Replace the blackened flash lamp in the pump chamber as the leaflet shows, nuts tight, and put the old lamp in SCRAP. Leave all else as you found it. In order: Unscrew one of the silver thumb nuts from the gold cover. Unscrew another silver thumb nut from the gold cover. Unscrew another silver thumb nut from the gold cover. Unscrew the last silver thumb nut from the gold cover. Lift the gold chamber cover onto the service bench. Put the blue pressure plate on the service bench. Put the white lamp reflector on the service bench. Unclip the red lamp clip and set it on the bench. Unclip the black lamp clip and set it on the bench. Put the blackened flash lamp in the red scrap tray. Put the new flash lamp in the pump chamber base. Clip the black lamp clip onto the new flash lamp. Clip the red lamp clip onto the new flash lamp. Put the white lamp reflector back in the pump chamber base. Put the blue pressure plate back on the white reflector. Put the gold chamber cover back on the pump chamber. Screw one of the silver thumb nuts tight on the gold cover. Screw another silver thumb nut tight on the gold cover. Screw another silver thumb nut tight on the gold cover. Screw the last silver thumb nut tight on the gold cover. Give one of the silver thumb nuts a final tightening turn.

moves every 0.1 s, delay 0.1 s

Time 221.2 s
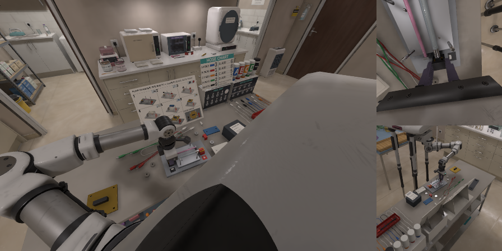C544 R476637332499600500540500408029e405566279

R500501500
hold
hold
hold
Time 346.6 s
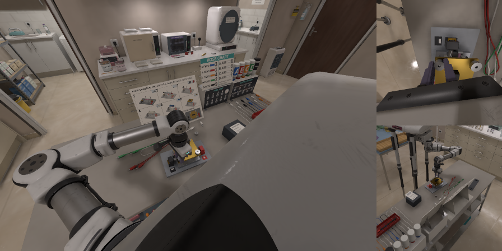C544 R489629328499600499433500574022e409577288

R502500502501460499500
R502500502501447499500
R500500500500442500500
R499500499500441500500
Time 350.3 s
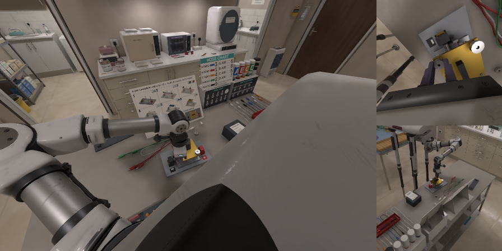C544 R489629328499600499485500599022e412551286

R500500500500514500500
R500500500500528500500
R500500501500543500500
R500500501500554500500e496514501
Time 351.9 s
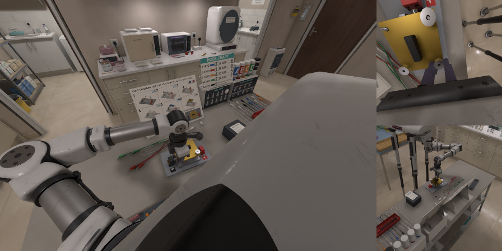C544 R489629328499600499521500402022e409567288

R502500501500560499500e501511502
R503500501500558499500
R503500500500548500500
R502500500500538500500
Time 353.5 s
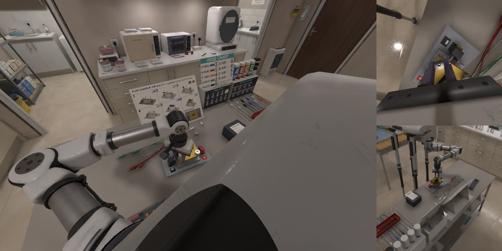C544 R489629329499600500409499541022e408575288

R500500500500494500500
hold
hold
hold
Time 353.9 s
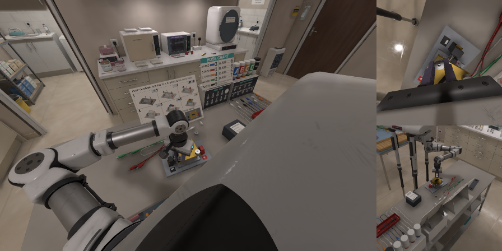C544 R489629329499600500407499537022e408575288

hold
R500500500500499500514
hold
hold
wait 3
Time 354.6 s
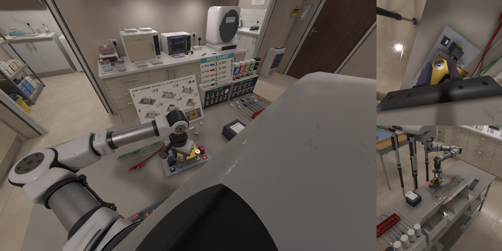C544 R489629329499600500407499536036e408575288

R500495500500498500500
R500485500500496500500
R502480506499489500500
R507481517499477500500
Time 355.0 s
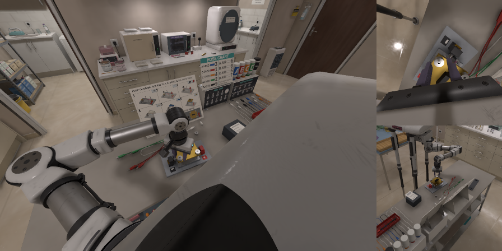C544 R489623330499600500404500528036e409572289

R511487528500466500500
R515494535500459500500
R516499540500454500500
R518500544501451500500
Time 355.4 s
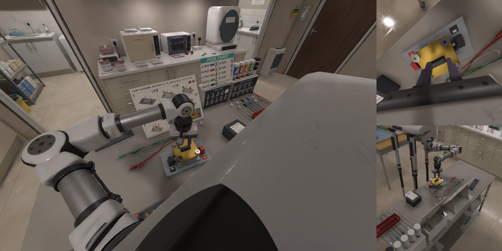C544 R495620344499600499405499470036e417566299

R519500546501449500500
R519500546501448500500
R518501546501447500500
R519501547501447500500
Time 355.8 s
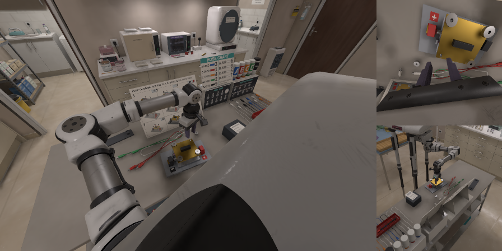C544 R503620364499600499453499412036e430563312

R519504546501448500500
R518509544501449500500
R514519536501449500500
R509534522501449500500
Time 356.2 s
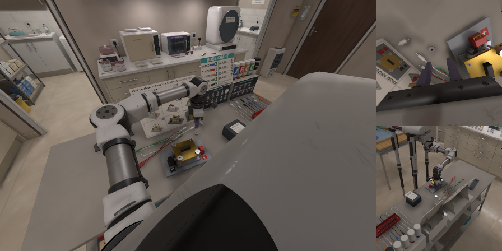C544 R511624382500600499529499404036e445563321

R504540510501454500500
R501535503501464500500
R500523500501476500500
R500511499501489500500
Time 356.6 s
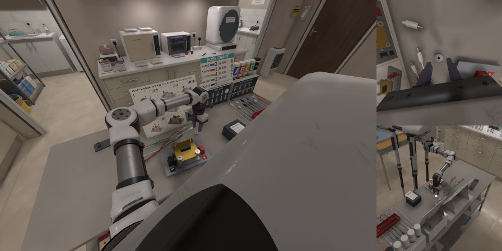C544 R512638385500600499576500435036e447569323

hold
hold
hold
R499507501500501500500
R498514501
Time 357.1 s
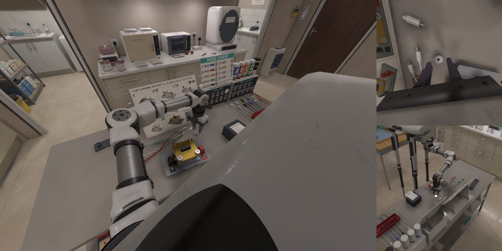C544 R512639385499600500576500435036e447570323

R498516501500501500500
R499515500
R500512500
R500509500
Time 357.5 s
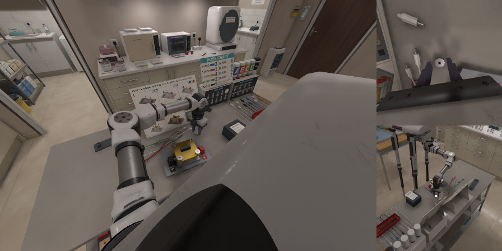C544 R511645385499600500576500434036e447573324

R500505500
hold
hold
R500500500500500500482
hold
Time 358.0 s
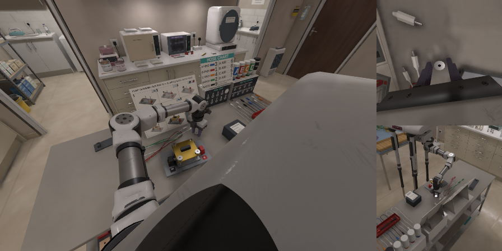C544 R511647385499600500576500434036e447574324

hold
hold
hold
hold
R501498500500498500500
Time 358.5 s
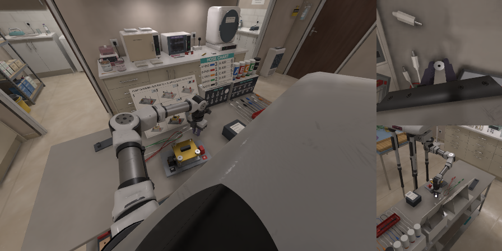C544 R511647385499600500576500434023e447574324

R500488500500489500500
R500477499500478500500
R499467498500464500500
R498462497500454500500
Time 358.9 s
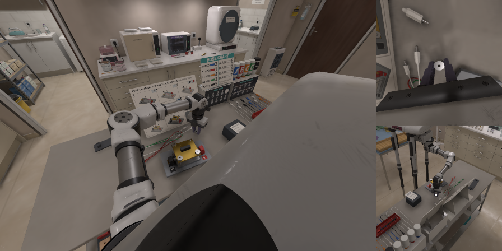C544 R511638385500600500593500462023e446569323

R497461495500449500500
R497462492500448500500
R495464486500448500500
R493467480500448500500
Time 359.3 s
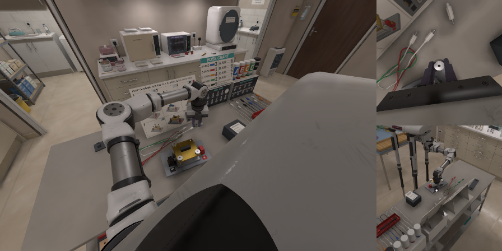C544 R510624382500600500596500528023e444557319

R490476473500448500500
R488486468500448500500e480479480
R487496465499448500500e476492481
R488503464499449499500e475501482
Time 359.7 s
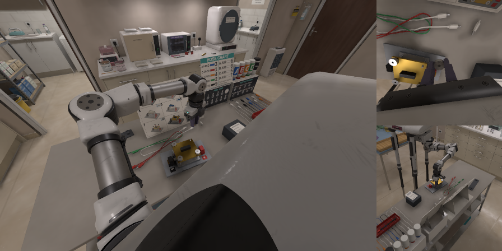C544 R506615370499600500548500588023e435549311

R489513469500451500500e480500484
R492520477500456500500e488496488
R496521487499471500500
R499517495499486500500
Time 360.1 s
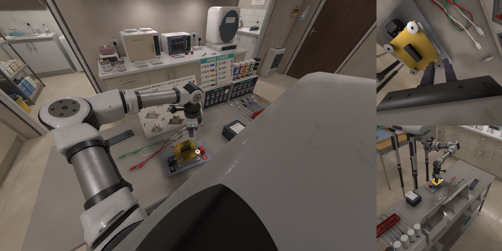C544 R502622358499600500483500598023e429549306

R500510499500495500500
hold
hold
hold
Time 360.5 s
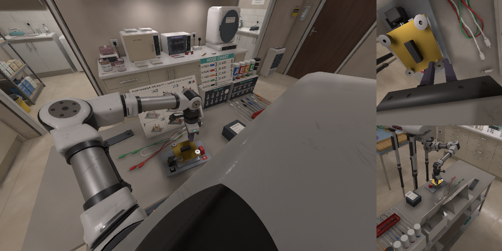C544 R501625357499600500475500597023e429549306

R500501500
R500503500
R500505500
R500506500
R500506500
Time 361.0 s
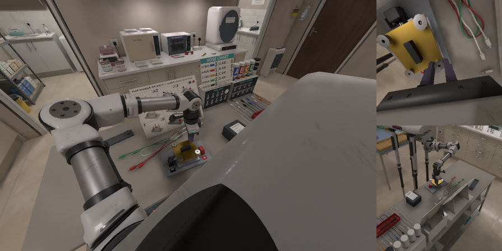C544 R501627357499600500475500597023e429550307

R500506500
R500505500
hold
hold
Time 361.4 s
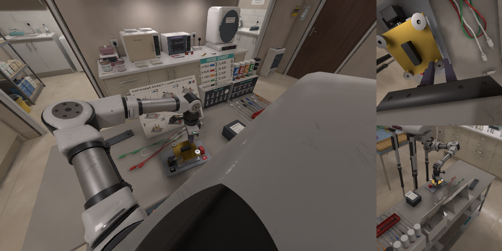C544 R501628357499600500476500597023e429551307

R500503500500520500500
R500503500500542500500
R500502500500554500500
R500502500500558500500
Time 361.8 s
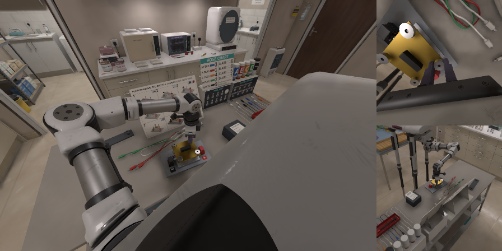C544 R501629357499600500536500593022e428554307

R500502500499560500500e496516502
R500502500499560500500
R500502501500560499500
R500502501500561499500
